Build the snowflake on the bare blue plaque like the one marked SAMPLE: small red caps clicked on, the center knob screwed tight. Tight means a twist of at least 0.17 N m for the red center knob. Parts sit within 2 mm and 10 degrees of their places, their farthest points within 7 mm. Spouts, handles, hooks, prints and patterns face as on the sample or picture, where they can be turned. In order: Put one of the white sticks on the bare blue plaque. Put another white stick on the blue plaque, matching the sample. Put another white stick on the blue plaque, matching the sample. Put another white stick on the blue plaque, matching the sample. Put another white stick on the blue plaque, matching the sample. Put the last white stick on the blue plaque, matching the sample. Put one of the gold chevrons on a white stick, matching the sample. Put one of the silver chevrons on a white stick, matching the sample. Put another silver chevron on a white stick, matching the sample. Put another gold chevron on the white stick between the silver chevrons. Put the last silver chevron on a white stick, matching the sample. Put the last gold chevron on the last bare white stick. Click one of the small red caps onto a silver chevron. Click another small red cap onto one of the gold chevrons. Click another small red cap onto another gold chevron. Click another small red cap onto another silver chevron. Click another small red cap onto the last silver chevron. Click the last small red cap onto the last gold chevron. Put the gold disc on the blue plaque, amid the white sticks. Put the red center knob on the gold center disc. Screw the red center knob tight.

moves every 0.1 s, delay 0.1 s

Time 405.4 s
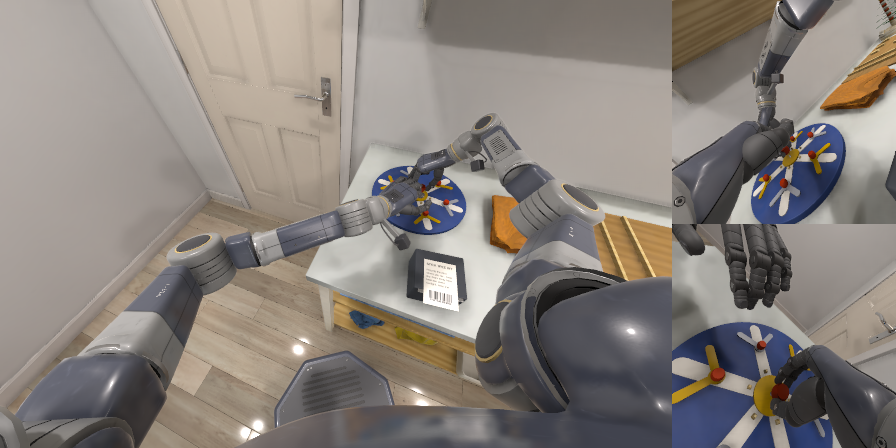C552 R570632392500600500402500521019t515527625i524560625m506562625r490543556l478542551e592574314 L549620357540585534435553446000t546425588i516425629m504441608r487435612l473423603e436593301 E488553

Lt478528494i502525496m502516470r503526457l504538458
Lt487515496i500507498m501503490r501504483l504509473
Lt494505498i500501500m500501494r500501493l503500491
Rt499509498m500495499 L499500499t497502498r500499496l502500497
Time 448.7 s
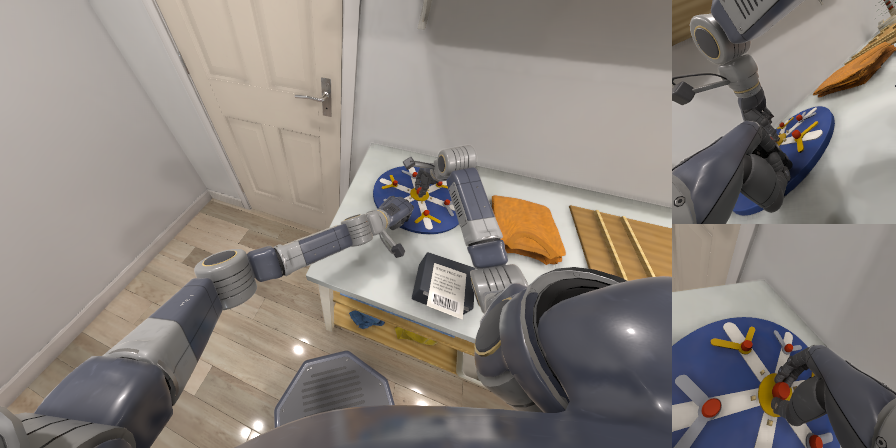C552 R571636393501600499515501599019t514528624i524561625m506563625r490542556l478542551e583610295 L553639364542584535435554446000t521456580i517451625m506457574r490460566l478462560e445600297 E488553

Re523482500 L499502499
Re524478500 Li499496501
Re524476501 Li499495501
Re523474502
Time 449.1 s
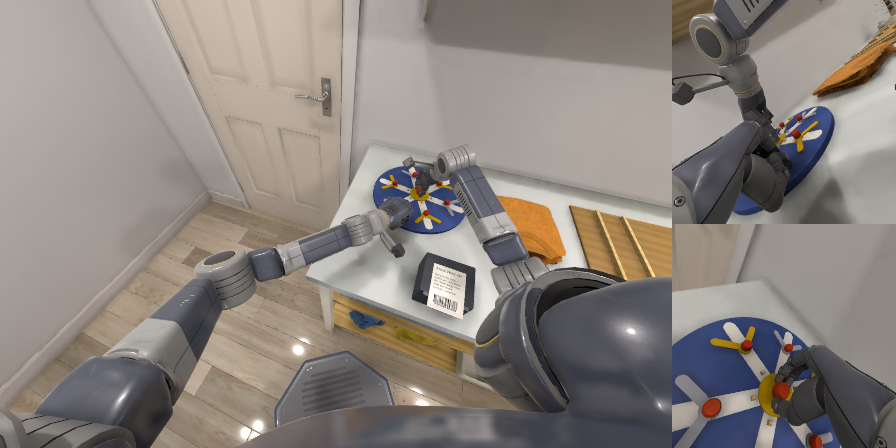C552 R571636393501600499515501599019t515528624i524561625m506563625r490542556l478542551e593602295 L553639364542584535435554446000t521456580i517451625m506457574r490460566l478462560e445600297 E488553

Re521473503 Li499495501
Re520470504
Re518468505 Li499495501
Re515466506
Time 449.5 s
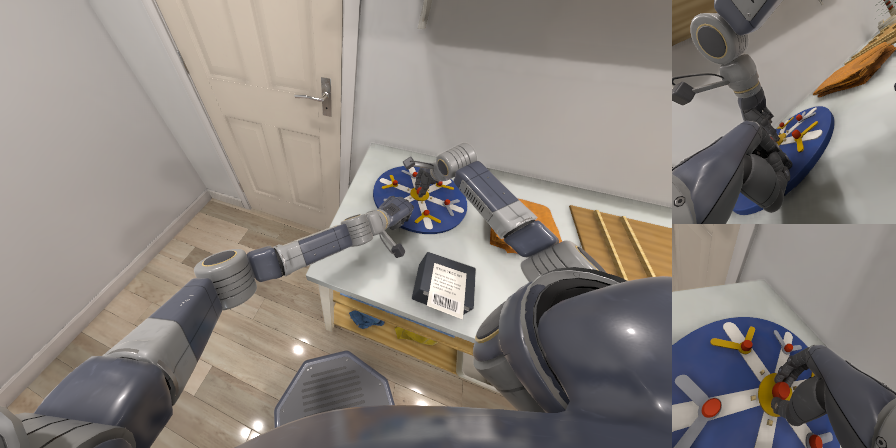C552 R571636393501600499515501599019t515529624i525561625m506563625r490542556l478542551e602589296 L553639364542584535435554446000t521456580i517450625m506457574r490460566l478462560e445600297 E488553

Re512465507 Li499494501
Re509466507
R501499499
Re501492503
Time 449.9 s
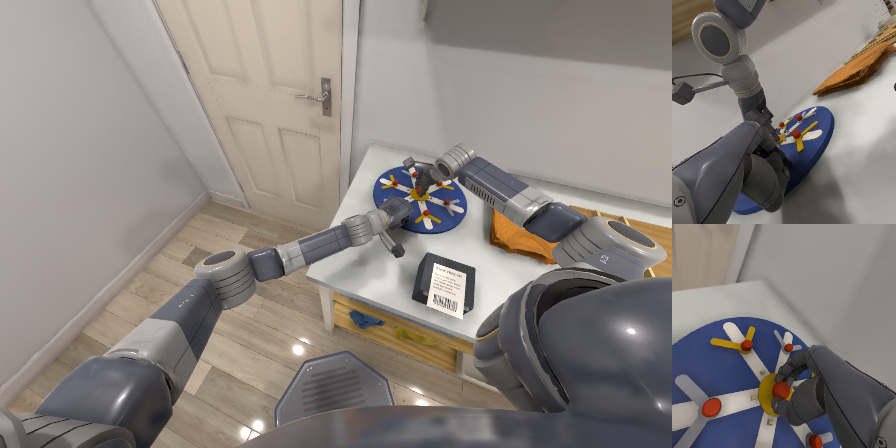C552 R571636393501600499515501599019t515529624i525562625m506564625r490542556l478542551e606577298 L553639364542584535435554446000t521456580i517450625m506457574r490460566l478462560e445600297 E488553

hold
hold
R500499499500503500500
R500499499500522500500e489514508
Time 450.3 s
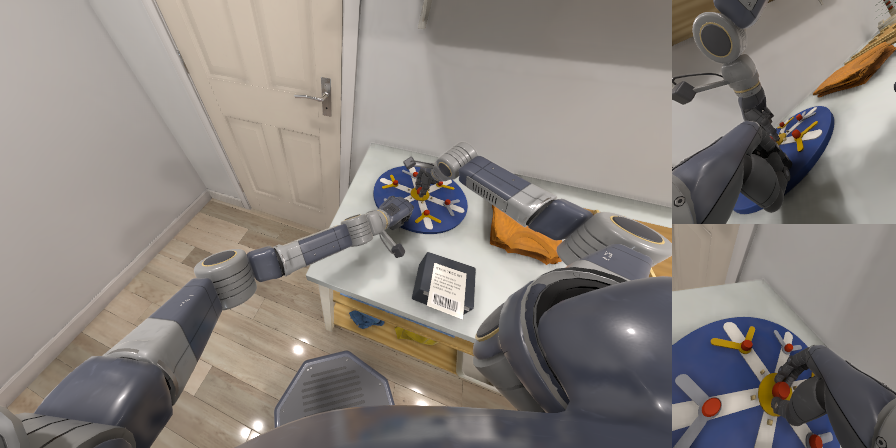C552 R571636393500600499517501599019t515529624i525562625m506564625r490542556l478542551e606576298 L553639364542584535435554446000t521456580i517450625m506457574r490460566l478462560e445600297 E488553

R500499500500542501500
R500499500501551501500
R500499500500553500500e465503535
R500499500500553499500
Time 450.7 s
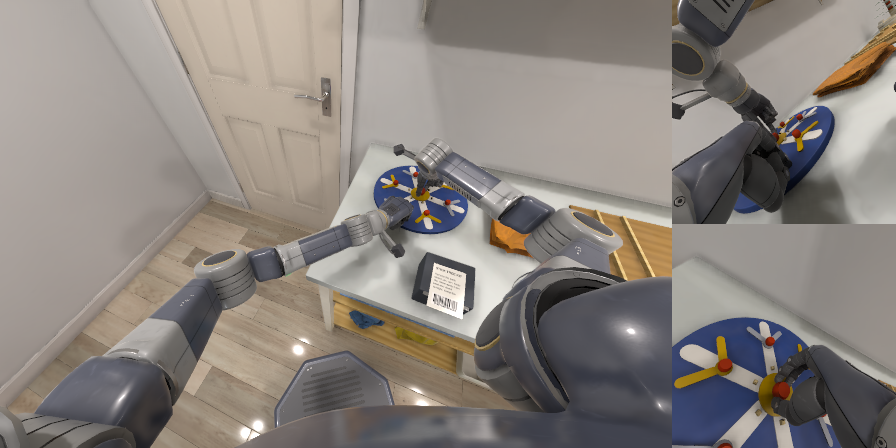C552 R572636393498600500576501565019t515529624i525562625m506564625r490542556l478542551e595581309 L553639364542584535435554446000t521456580i517449625m506457574r490460566l478462560e445600297 E488553

R501499500500552499500e457494536 Li499496501
R501499499500551499500
R501498499500548500500 Li499497500
R499498498500532500500
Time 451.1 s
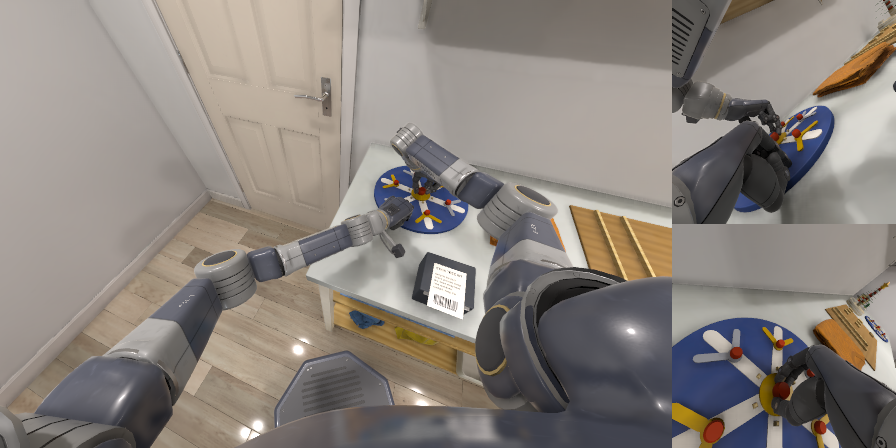C552 R572636393499600500600501494019t514529624i525561625m506564625r490542556l478542551e576579322 L553639363542584534435554446000t521456580i517448626m506457574r490460566l478462560e445600297 E488553

R499499498 Li500498500
R500499498500502500500t502513496i498493498r500501500 Li499497500
hold
hold
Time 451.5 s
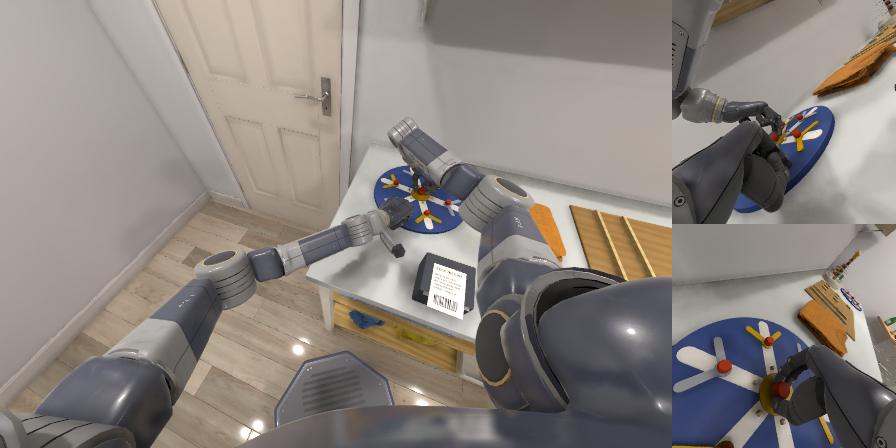C552 R572636393499600500599501483019t515529624i524562625m506564625r490543556l478542551e573579324 L553639364542584535435554446000t521456580i517450625m506457574r490460566l478462560e445600297 E488553

R499498499t501511497i499494498m500495498 Li499498500
Rt500505499i499498499m500498499e498496502
Rt500499500i500501500m500501500
Rt500498500i500502500m500502500
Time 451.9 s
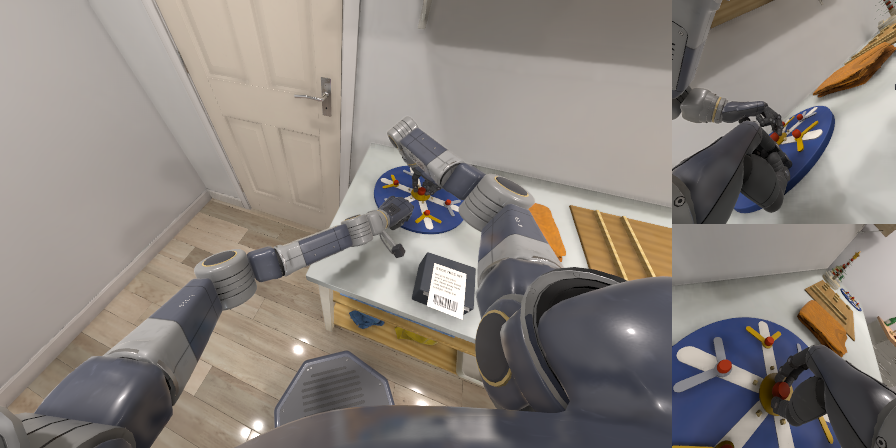C552 R572636393499600500599501483021t515528624i524563625m506565625r490543556l478542551e573578324 L553639364542584535435554446000t521456580i517450625m506457574r490460566l478462560e445600297 E488553

Rt500497500i500503500m500503500
Rt500497500
Rt500499500
Ri500503500r500498502l500499502
R500500499500499500500r500498504
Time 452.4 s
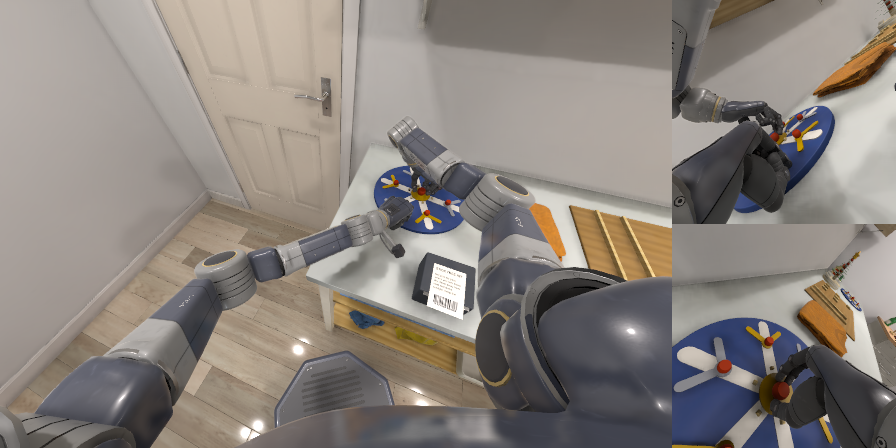C552 R572636393499600500599501483026t515525624i524566625m506568625r490543556l478542551e573578324 L553639364542584535435554446000t521456580i517450625m506457574r490460566l478462560e445600297 E488553

R500500499500483500500r500497504l501498505
R499499499500463500500r500499506l500499503
R499499498500451500500l501498503e546502473
R500499498500447500500r500501503l501499503
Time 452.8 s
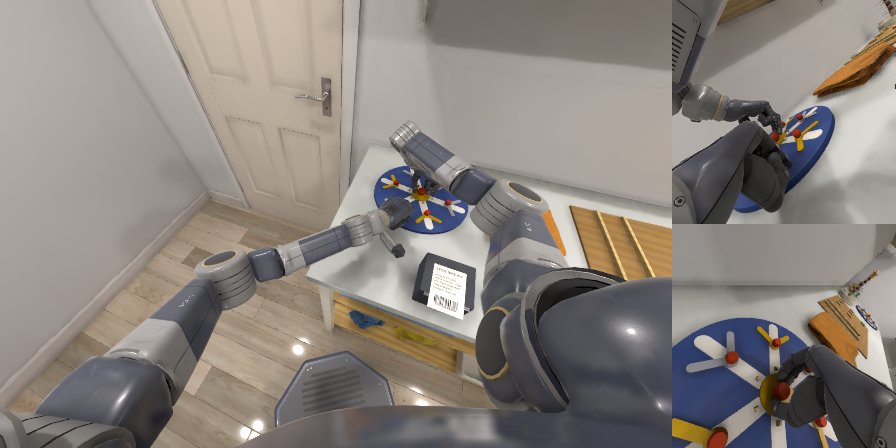C552 R572636393499600500598501520027t515525624i524568625m506568625r490540562l478540555e586579317 L553639363542584534435554446000t521456580i517450625m506457574r490460566l478462560e445600297 E488553

R499500499500445500500r500500502l501499503
R498500499500445500500r500500502e537499465
R498499499500448501500
R499498499501452501500l500500501e524494474
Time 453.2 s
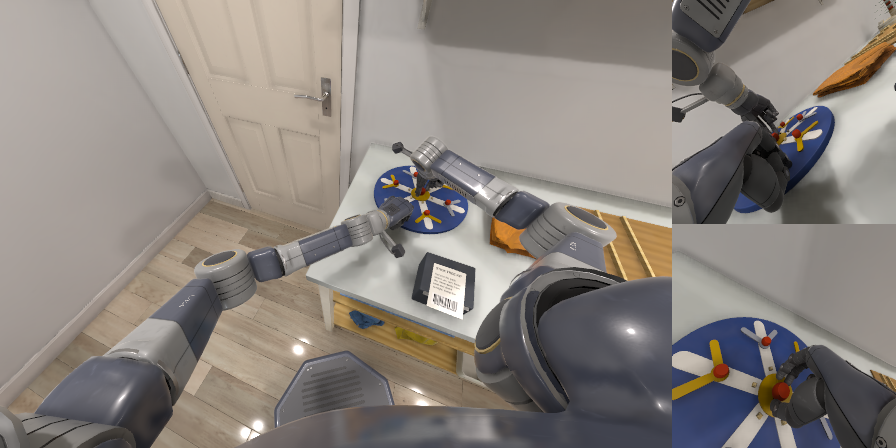C552 R572636393500600499553501585028t515525624i524568625m506568625r490540566l479539559e602579302 L553639364542584535435554446000t521456580i517450625m506457574r490460566l478462560e445600297 E488553

R499499499501456501500e518489481
R500499500500460501500
R500498500500463501500
R500498500501464500500
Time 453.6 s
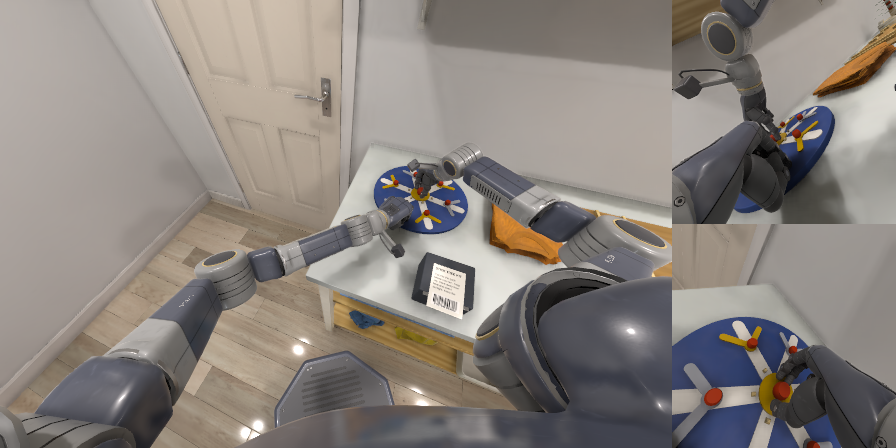C552 R572636393500600498491502600028t515525624i524568625m506568625r490540566l479539559e607577296 L553640364542584535435554446000t521456580i517450625m506457574r490460566l478462560e445600297 E488553

R501499500501464500500
R500500499500464500500
R499499499500462500500
R499499499500459500500e480500527
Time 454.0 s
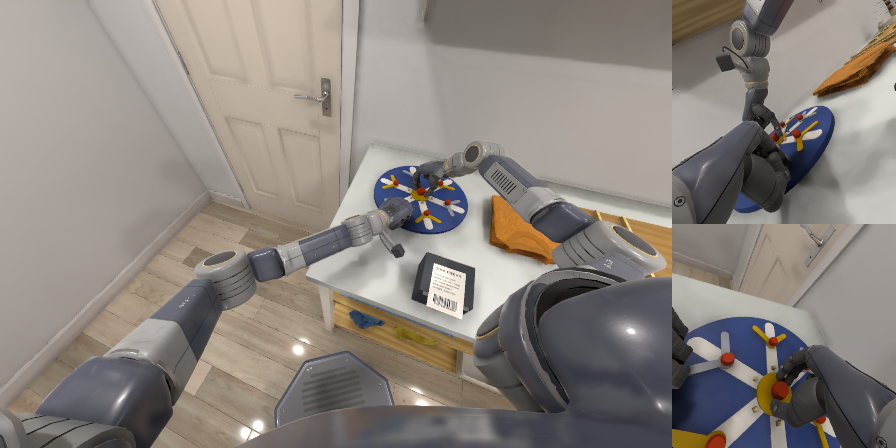C552 R572636393500600499442501581028t515525624i524568625m506568625r490540566l479539559e603581299 L553640364542584535435554446000t521456580i517450625m506457574r490460566l478462560e445600297 E488553

R499499499500456500500
R499498499501465500500
hold
R500499498501496500500
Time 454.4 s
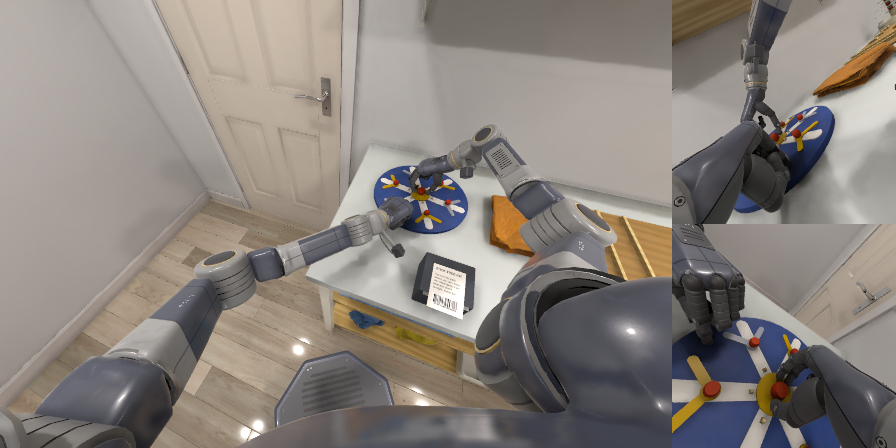C552 R572636393500600499408501540028t515525624i524568625m506568625r490540566l479539559e595578310 L553639364542584535435554446000t521456580i517450625m506457574r490460566l478462560e445600297 E488553

hold
hold
hold
Li499497500
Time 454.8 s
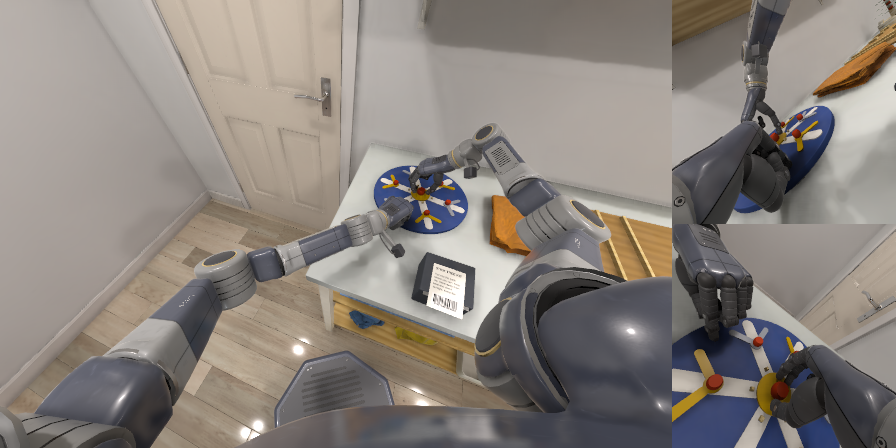C552 R572636393500600500408500539028t515525624i524568625m506568625r490540566l479539559e595578310 L553639364542584535435554446000t521456580i517450625m506457574r490460566l478462560e445600297 E488553

hold
R499498498
hold
hold
Rt500501500i499499500m501499500
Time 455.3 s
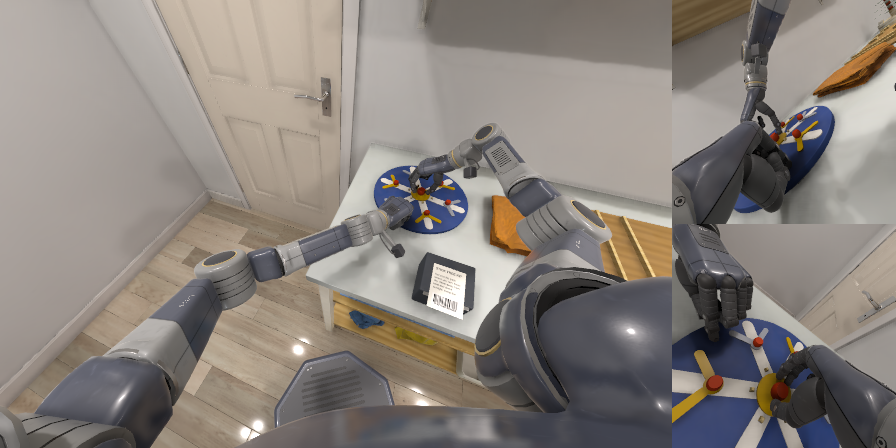C552 R572635393500600500408500539028t515525624i524568625m506568625r490540566l479539559e595578310 L553639364542584535435554446000t521456580i517450625m506457574r490460566l478462560e445600297 E488553

Rt500505500i499494500m501495500
Rm500495500
Rt500501500i500494500m500495500
Rt500499500m499500500
Rt500506499i500498499m500498499
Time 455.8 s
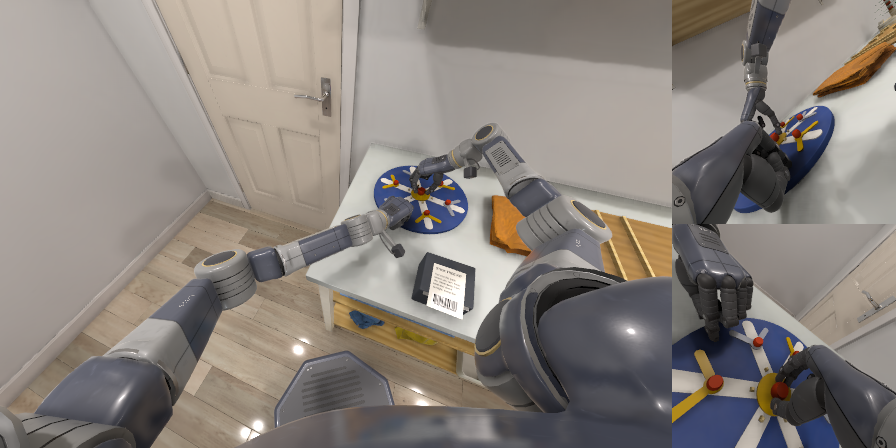C552 R572635393500600500408500539022t515526625i524562626m506564626r490540566l479539559e595578310 L553639364542584535435554446000t521456580i517450625m506457574r490460566l478462560e445600297 E488553

Rt501513497i499497498m500496498r500500497l500501498
Rt501516496i499495498m500494498l501500497
Rt501514496r500500497l501501497
R499499499500512500500i499493498m500493497r500500497l501501497
R500499499499531499500r500500497e522504475
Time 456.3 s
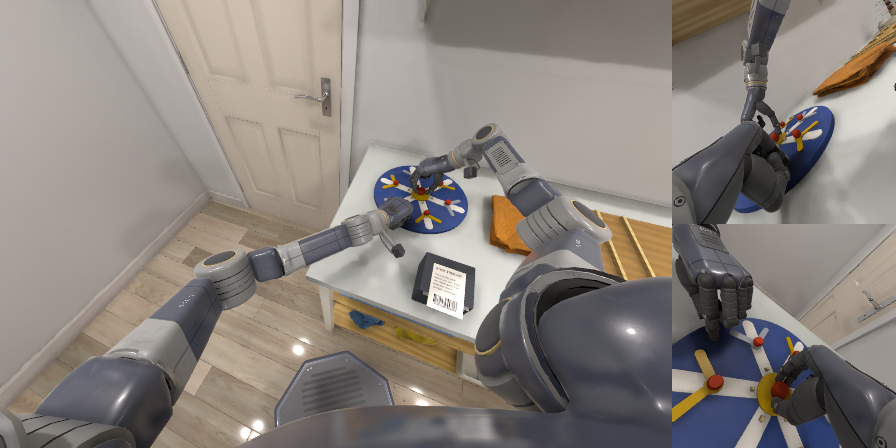C552 R572636393500600500409501541019t515529624i524563625m506564625r490540563l479539556e597579308 L553639364542584535435554446000t521456580i517450625m506457574r490460566l478462560e445600297 E488553

R500499499500542500500r500500497l500500498
R500499499501542500500r500500497l500500498 Li500497500
R499499499500539500500e515491482
R499499499500538501500m499493498r500501498l500501498e508495490
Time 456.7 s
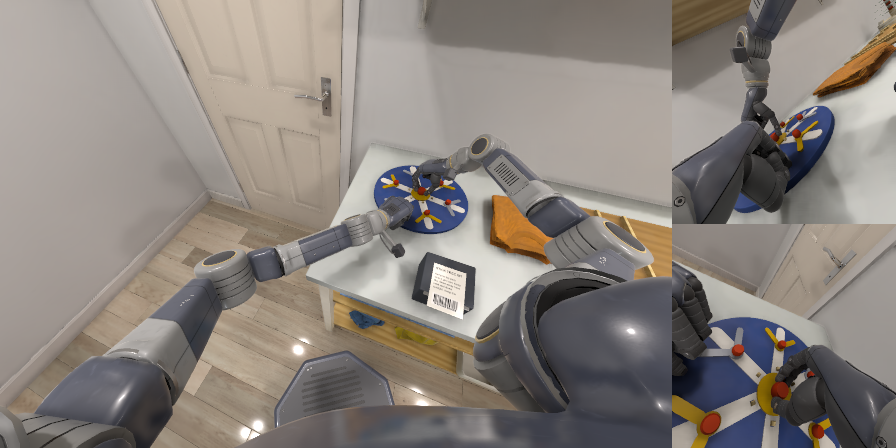C552 R572635393501600499446501584019t515529624i524562625m507564625r490540559l479540553e606578297 L553639364542584535435554446000t521456580i517449625m506457574r490460566l478462560e445600297 E488553

R499500499500538501500e500511493
R499500499500539500500e493519499
R499499499500541500500r499501499l500501499
R500499500500543500500 Li499498500
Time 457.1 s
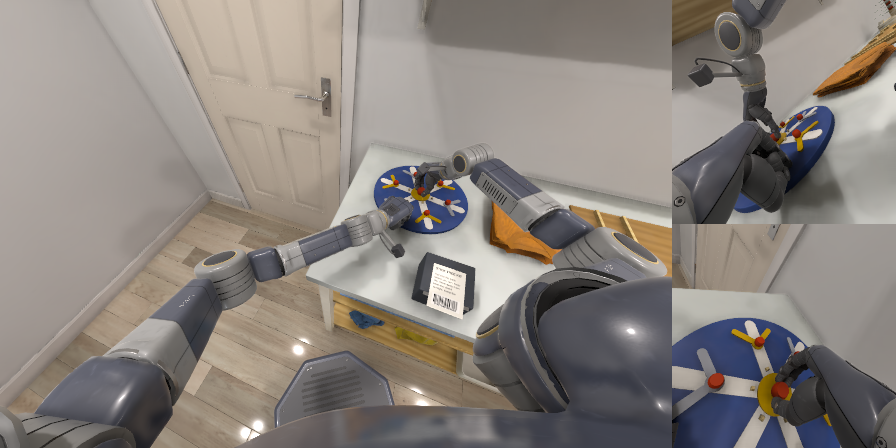C552 R572636393500600500500500600019t515529624i524562625m506564625r490541557l479541552e605583296 L553639364542584535435554446000t521456580i517449625m506457574r490460566l478462560e445600297 E488553

R500500500499546500500
R500500499499551500500r500501499e474502531
R500499499499555499500
R500499499499556499500
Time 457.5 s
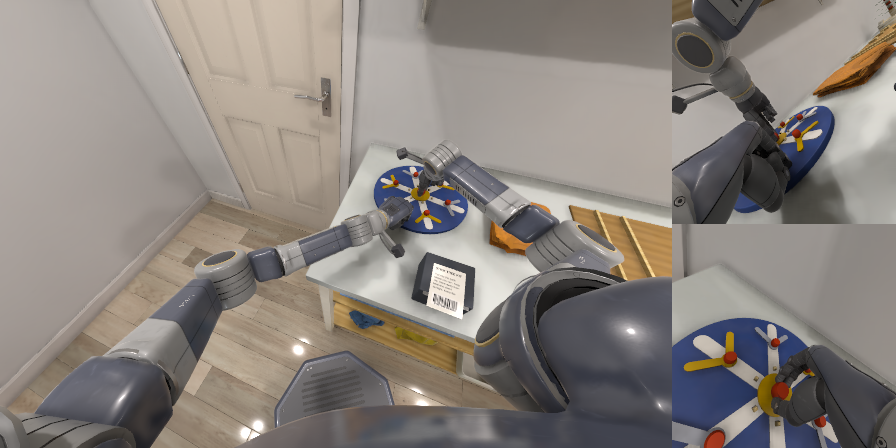C552 R572636393499600500566501575019t515528624i524562625m506563625r490542556l478542551e595585307 L553639364542584535435554446000t521456580i517450625m506457574r490460566l478462560e445600297 E488553

R501499499499556499500e455495538
R501499499499554499500
R500499499499551500500t503514497i499496499
R499499498500535500500
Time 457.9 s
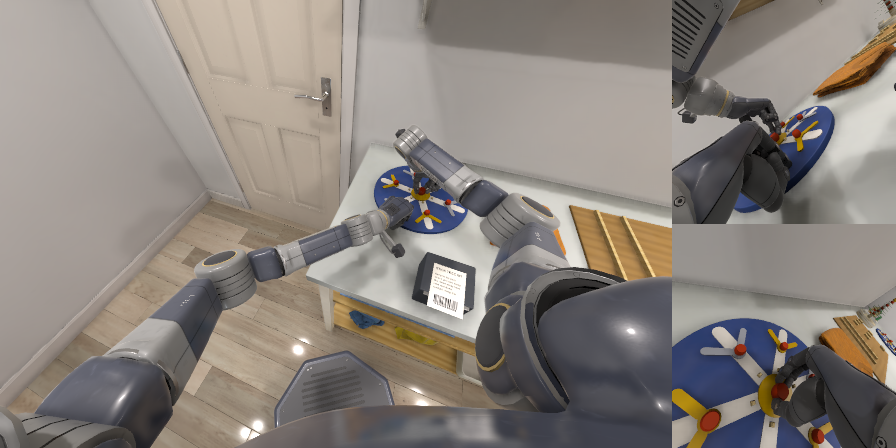C552 R573635394499600501600500505019t513528624i523561625m506563625r490542556l478542551e576582321 L553639364542584535435554446000t521456580i517449625m506457574r490460566l478462560e445600297 E488553

Rt504515496i500496499
R500499498499503500500
hold
hold
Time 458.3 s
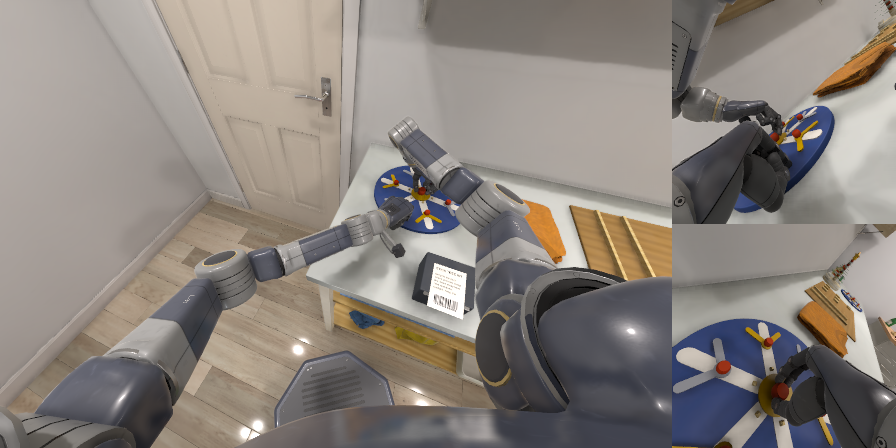C552 R573635393500600501599500484019t514528624i524561625m506563625r490542556l478542551e572581323 L553639364542584535435554446000t521456580i517449625m506457574r490460566l478462560e445600297 E488553

Rt503512497i499496499m500495498
Rt501505499i500498499m500498499
Rt500499500i500501500m500501500
Rt500498500i500502500m500502500
Rt500498500i500503500m500503500
Rt501498500i500504500m500503500
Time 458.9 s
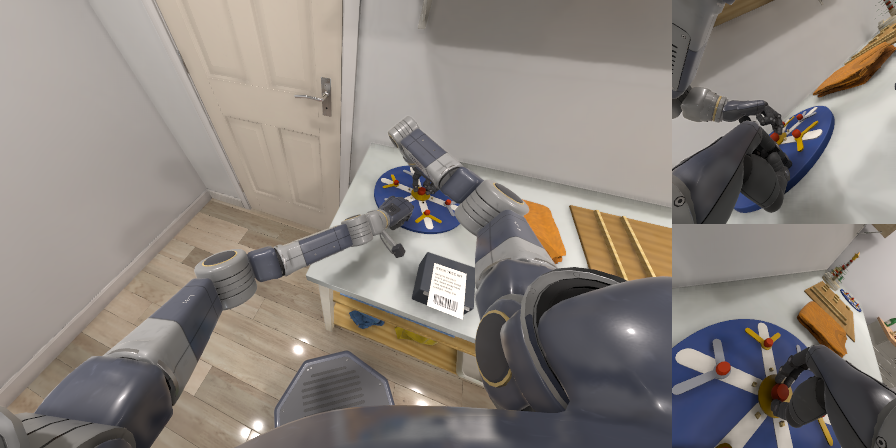C552 R573635393500600501599500483024t513525625i524563625m506565625r490542556l478542551e572581323 L553639364542584535435554446000t521456580i517449625m506457574r490460566l478462560e445600297 E488553

hold
Ri500502500m500502500r500500501
R499499498500499500500t500501500i500502500r500499504l500499501
R499499498500483500500t500501500l501498505e517502492
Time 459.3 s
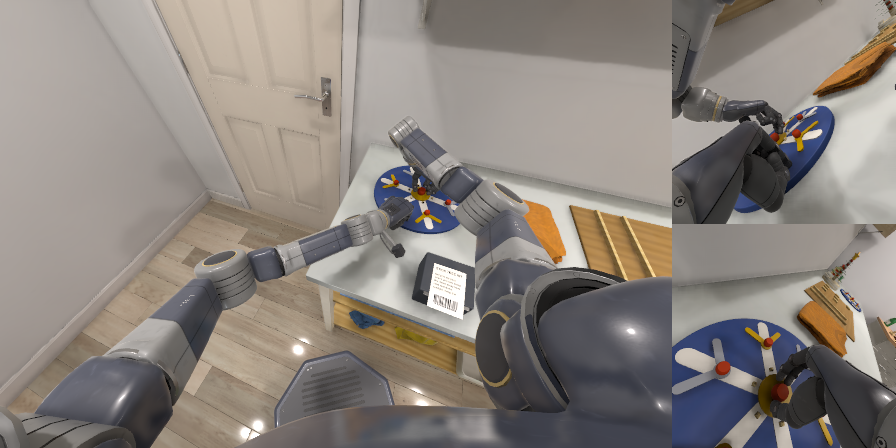C552 R573635393500600500599500484028t514524625i524567625m506568625r490542558l478541551e572581323 L553639364542584535435554446000t521456580i517450625m506457574r490460566l478462560e445600297 E488553

R499500499500463500500r500498506l500499504
R500500498500451500500r500499505l500499503
R499499498500447500500r500499504l501498503e544506467
R498499499500445500500l501499503
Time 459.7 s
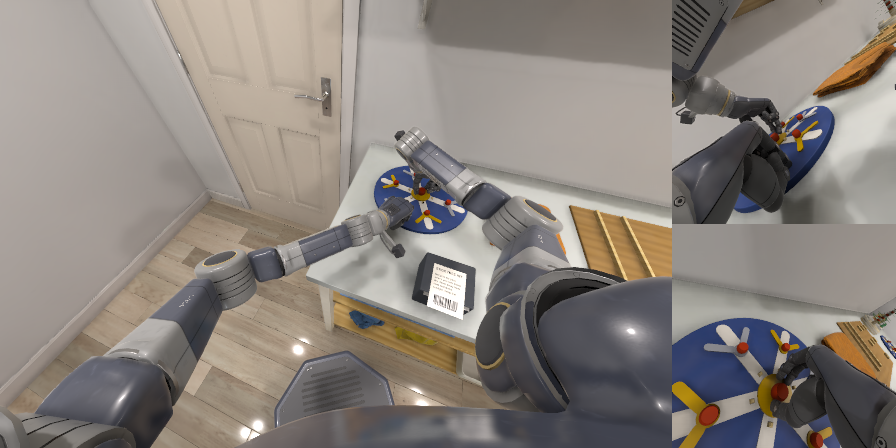C552 R573636393500600500588500548028t515525625i524568625m506568626r490540564l479539556e589585312 L553639364542584535435554446000t521456580i517450625m506457574r490460566l478462560e445600297 E488553

R498500499500445501500t500501500r500500502e537500465
R499499498500447501500r500500501
R499498499500451500500l500500501e524494474
R499499499500455500500l500500501e518489482
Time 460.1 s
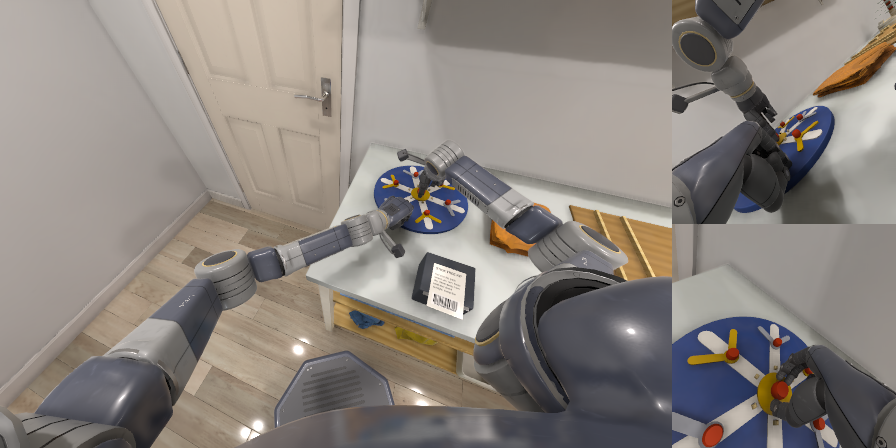C552 R572636393500600499528501596027t515525625i524568625m506568626r490540566l479539558e603584298 L553639364542584535435554446000t521456580i517449625m506457574r490460566l478462560e445600297 E488553

R500499499500459501500
R500498500501462501500
R500498501501463501500
R500498500500463501500
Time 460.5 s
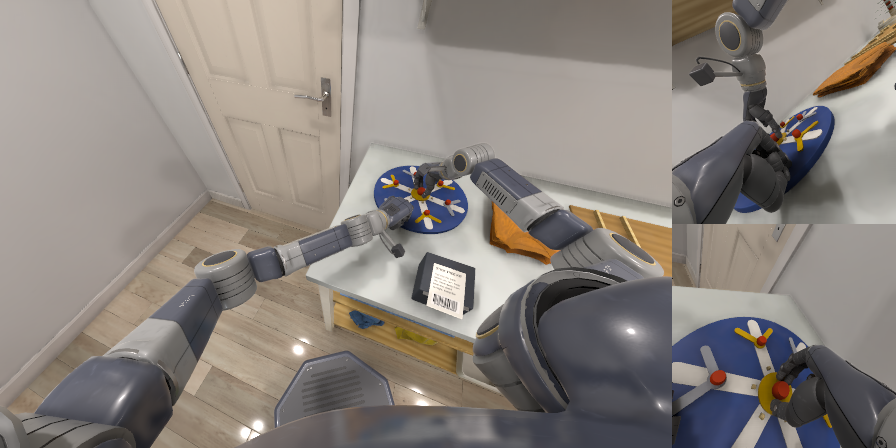C552 R572636393500600499469501595027t515526625i524568625m506568626r490540566l479539559e606582295 L553639364542584535435554446000t521456580i517449625m506457574r490460566l478462560e445600297 E488553

R499499499500462500500e491500513
R499500499501460500500
R500499499501457500500
R499499498500457500500
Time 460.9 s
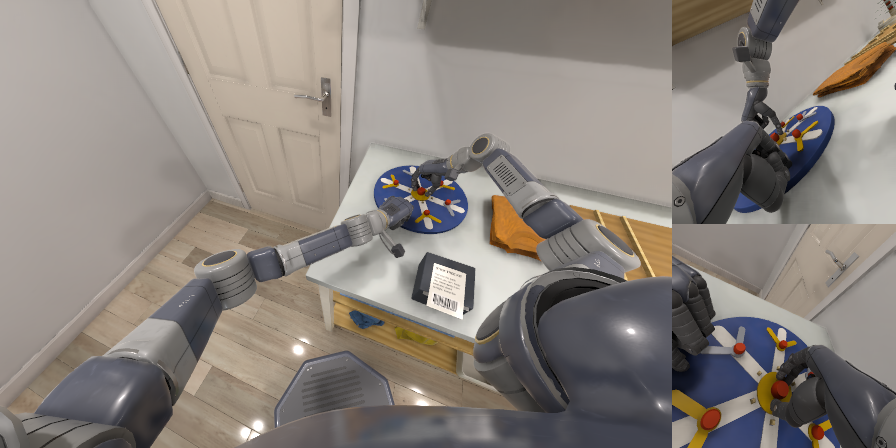C552 R572636393500600499421501562027t515526625i524568625m506568626r490540566l479539559e600582303 L553639364542584535435554446000t521456580i517449625m506457574r490460566l478462560e445600297 E488553

R498498499501471500500
R498498499501488500500
hold
hold
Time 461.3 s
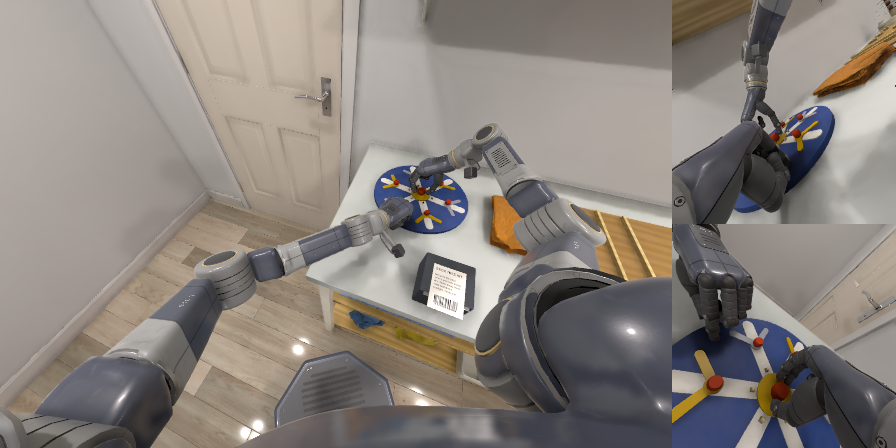C552 R572635393500600500408500539027t515525625i524568625m506568626r490540566l479539559e595580309 L553639364542584535435554446000t521456580i517450625m506457574r490460566l478462560e445600297 E488553

Rt500504500i500498500m500496500
Rt500506500i500496500m500495500
Rt500506500m500495500
Rt500500499i500496500m500494499
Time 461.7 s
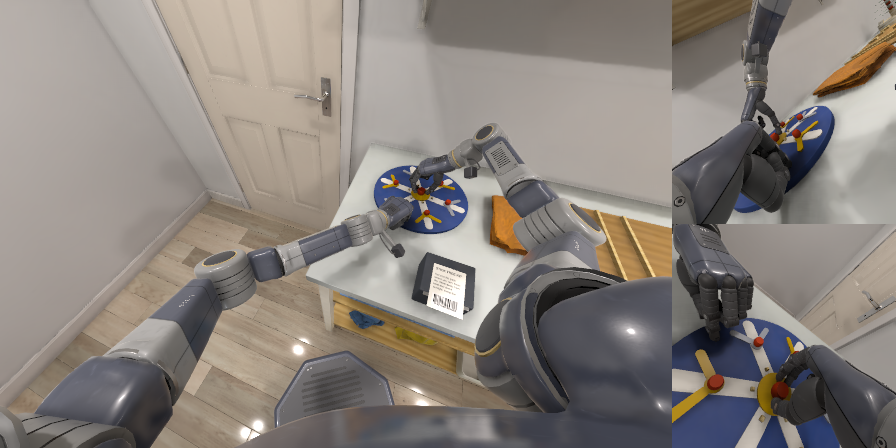C552 R572635393500600500408500539021t515528625i524565625m506565626r490540566l479539559e595580310 L553639364542584535435554446000t521456580i517450625m506457574r490460566l478462560e445600297 E488553

Rt500500499i500496500m500499499
Rt500504499i499500500m500498499
Rt501511498i499499499m500497499r500500499
Rt501514497i499498499m500495498r500500497l501500497
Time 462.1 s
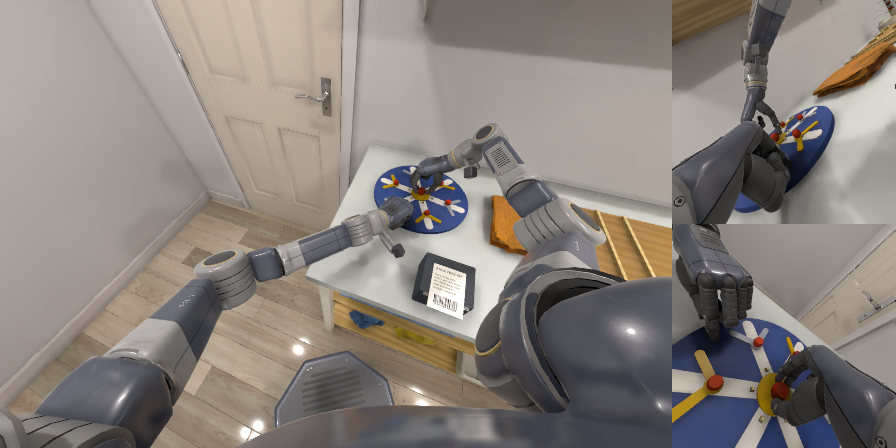C552 R572635393500600500408500539020t515528625i523564625m506564626r490540566l479539559e595580310 L553639364542584535435554446000t521456580i517450625m506457574r490460566l478462560e445600297 E488553

R500499499500502500500t501512497i500496499
R499500499500518500500r500500497e513505485
R499500499500536499500r500500497l500500497
R499499498500542500500
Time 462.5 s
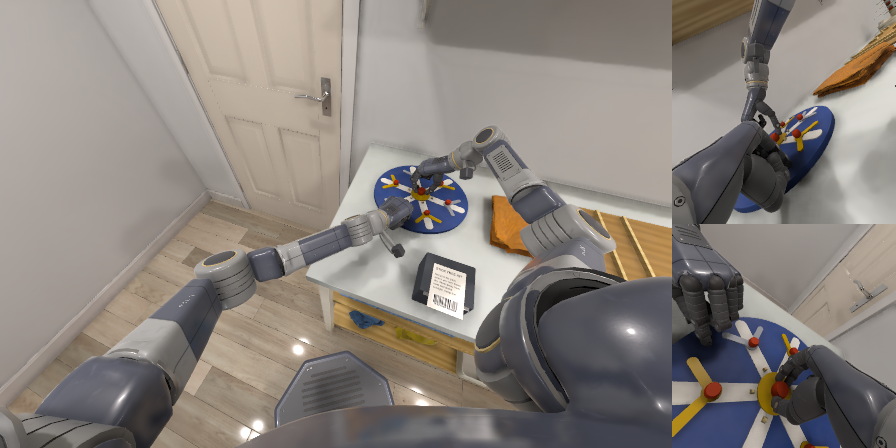C552 R572636393501600499422501562019t515530624i524564625m506564625r490540562l479539556e600582303 L553639364542584535435554446000t521456580i517450625m506457574r490460566l478462560e445600297 E488553

R499499499500541501500t500511497i499495499m500494498r500500497l500501498e518500477
R499500499500540501500t501512497m500493498r500501497l500501498e511502484
R498500499500540500500t501514496i499494498m500492497e499517489
R498500500500542500500r500501498l500501498e486533494 Li500499500
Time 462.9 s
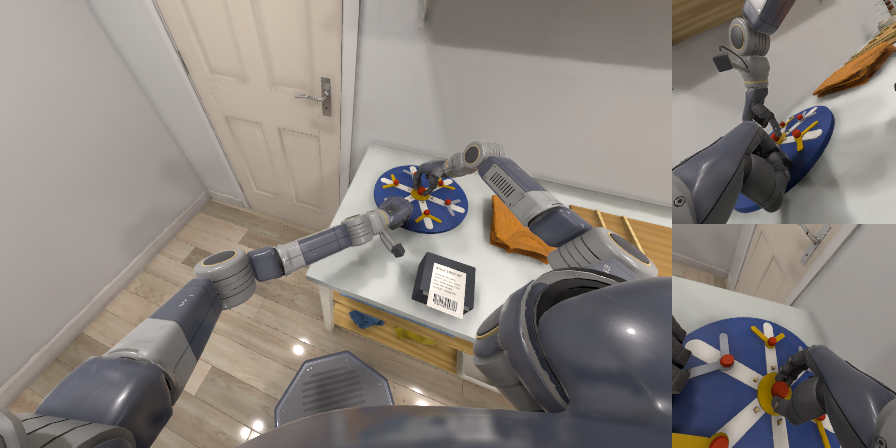C552 R572635393500600499470501596019t515530624i524563625m506564625r490541558l479540553e605585294 L553639364542584535435554446000t521456580i517449625m506457574r490460566l478462560e445600297 E488553

R500500500500544500500e480533502
R500500500500545500500r499501498l500501499
R500500500499546500500
R500500500499548500500
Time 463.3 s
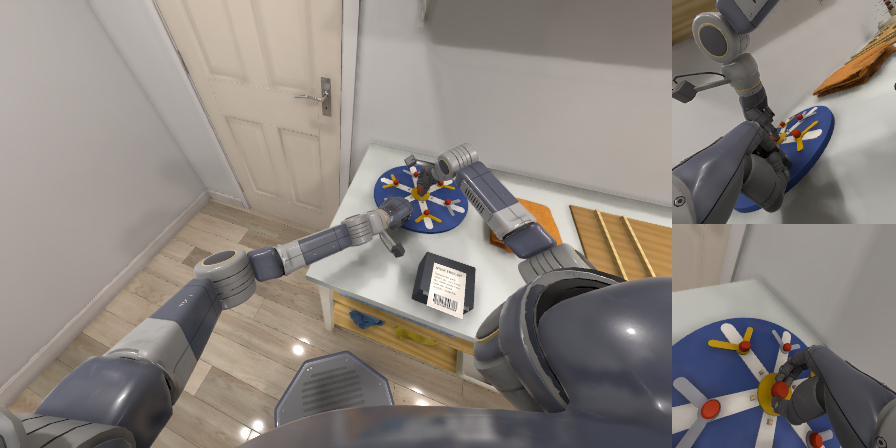C552 R572635393499600500535501594019t514530624i524563625m506563625r490541556l478541551e597595297 L553639364542584535435554446000t521456580i517450625m506457574r490460566l478462560e445600298 E488553

R501500500500548499500r500502499e474498530
R501499499500544499500
R501499499499527499500
hold
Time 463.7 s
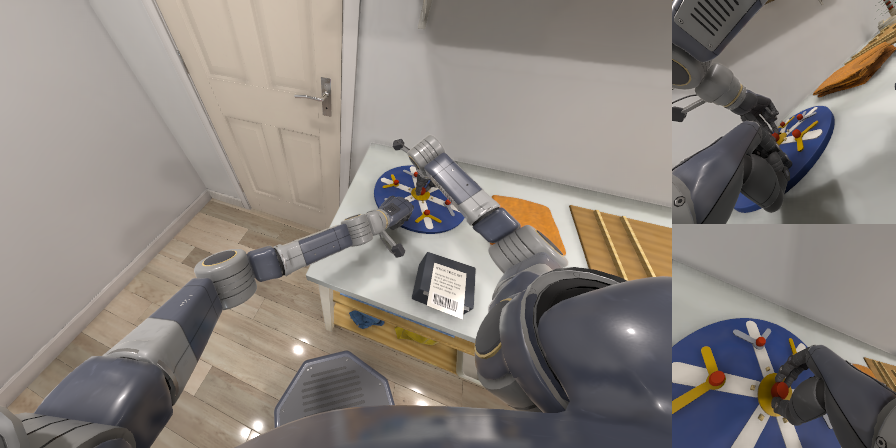C552 R572635393499600501581500559019t514529624i524563625m506563625r490543556l478541551e588594307 L553639364542584535435554446000t521456580i517450625m506457574r490460566l478462560e445600297 E488553

hold
Li499498500
R500499499e503491503
Re509481505
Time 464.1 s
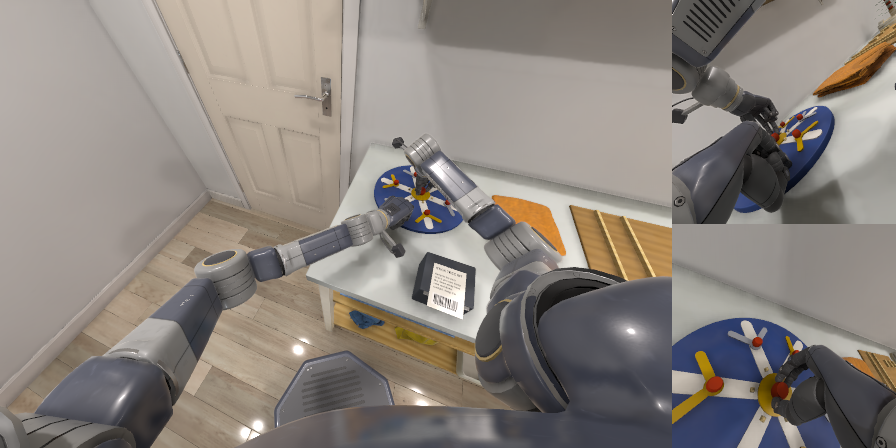C552 R572636393500600500581500558019t514529624i524563625m506563625r490543556l478541551e588593308 L553639364542584535435554446000t521456580i517450625m506457574r490460566l478462560e445600297 E488553

Re512474507
Re511472507
Re509471507
Re507470507
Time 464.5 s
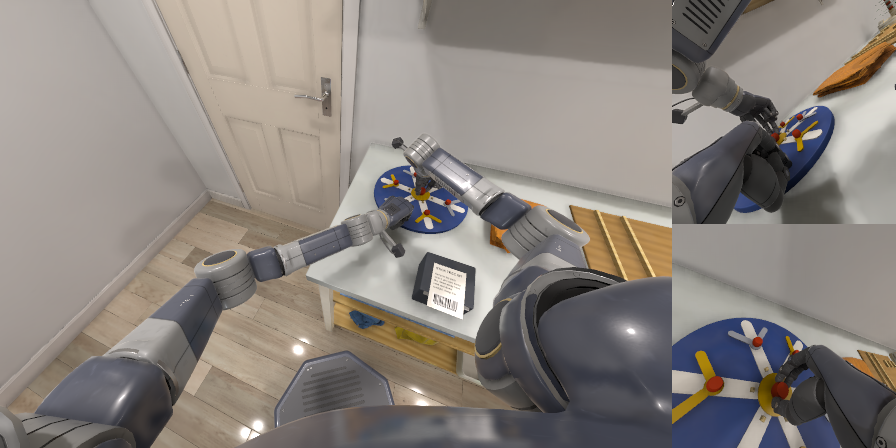C552 R572636393500600500581500558019t514529624i524563625m506563625r490543556l478541551e593582310 L553639364542584535435554446000t521456580i517450625m506457574r490460566l478462560e445600297 E488553

Re505470507
R501499499t503515496m499494498l500501500e502477506
Rt503514496i499496499e500490503
Rt502515496m500494498
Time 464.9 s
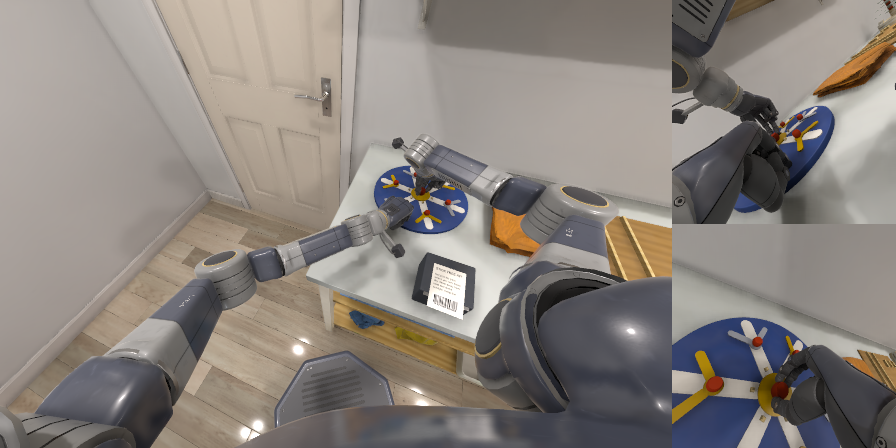C552 R572636393500600500581500558019t516529625i524563625m506563625r490543556l478542551e595572312 L553639364542584535435554446000t521456580i517449625m506457574r490460566l478462560e445600297 E488553

Ri499495499
hold
Rt501514496
Rt500507498i499498499m500497499
Rt500499500i500501500m499500500
Rt500499500i500502500m500502500
Rt500498500i500503500m500503500
Rt500498500i500503500m500504500
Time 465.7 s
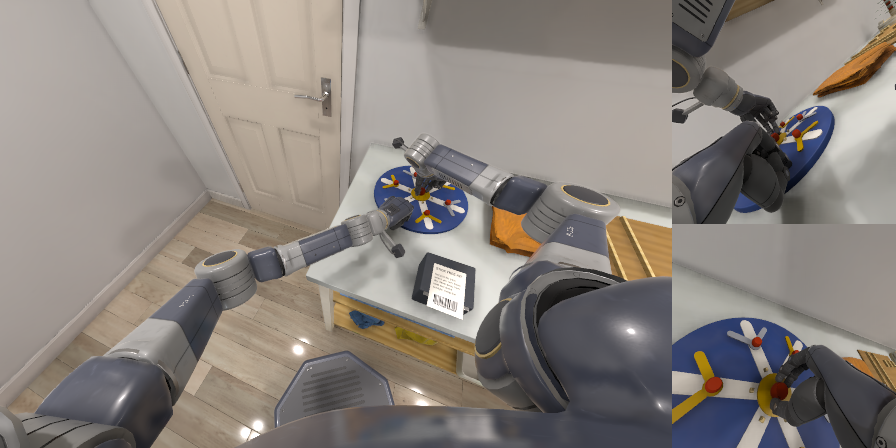C552 R573636393500600500581500558023t516526625i524565625m506565625r490543556l478542551e595572312 L553639364542584535435554446000t521456580i517449625m506457574r490460566l478462560e445600297 E488553

hold
hold
hold
R499499499500488500500
R499499499500469500500r500498504l501498503e521498480
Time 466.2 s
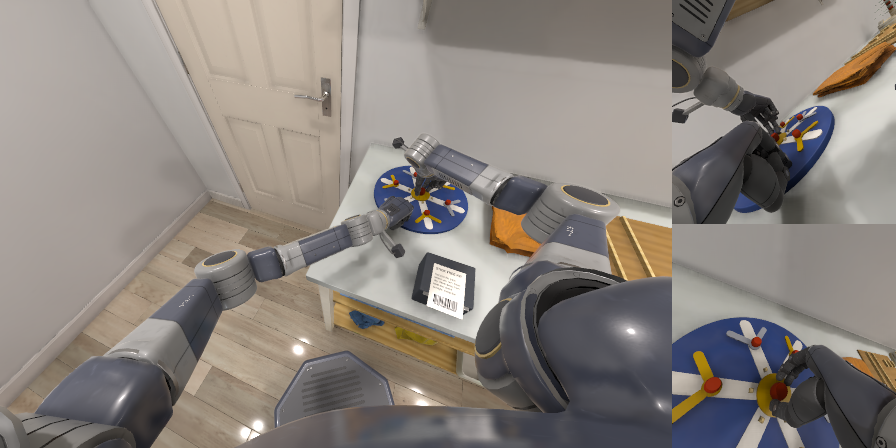C552 R573636393500600500580501560027t516525625i524567625m506567625r490543556l478542551e596573311 L553639364542584535435554446000t521456580i517449625m506457574r490460566l478462560e445600297 E488553

R499499498500457500500i500501500l500499503e527495473
R499499498500453501500t499501500r500498507l500499504
R499499499501456501500r500500504l500499503e519496477
R499499500501461500500m501501500r500500504l500500503e513490485
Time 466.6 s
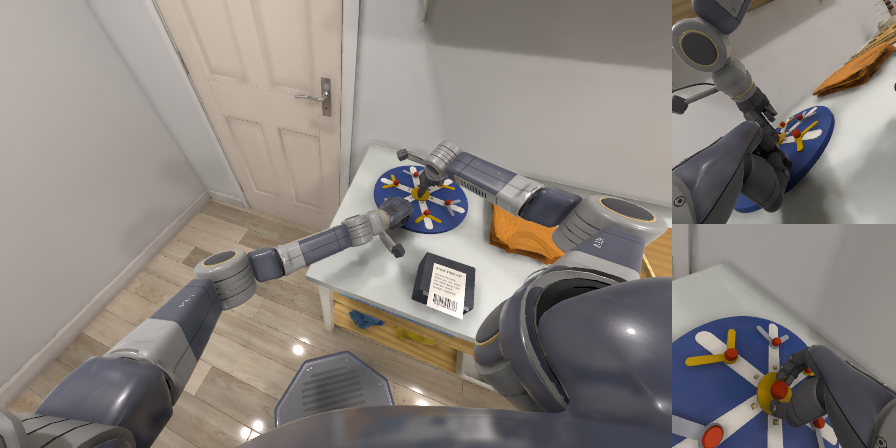C552 R572636393499600499530501595027t515525625i524568625m506567625r490541562l478541555e606571300 L553639364542584535435554446000t521456580i517449625m506457574r490460566l478462560e445600297 E488553

R499498499501464500500l500500502
R499498499501466501500r500500502
R500498499500467501500l501500501
R500499499500467500500r500499501 Li500499500
